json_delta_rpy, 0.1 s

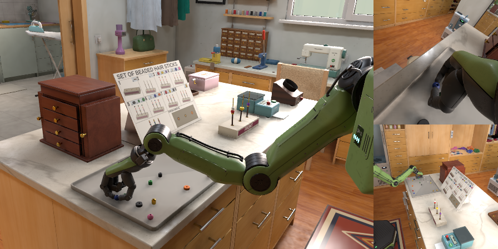R 677 -154 3, 4 17 -98, 97 -25 0, 5, tips 18 32 106, 18 59 108, 6 44 74, -10 40 66. Base. Camera 412 627 551, 9 -93 -36, -99 -11 4

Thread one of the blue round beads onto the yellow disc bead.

{"arm": {"position": {"x": 0.0, "y": -0.1, "z": 8.7}, "grip": 0.00}}
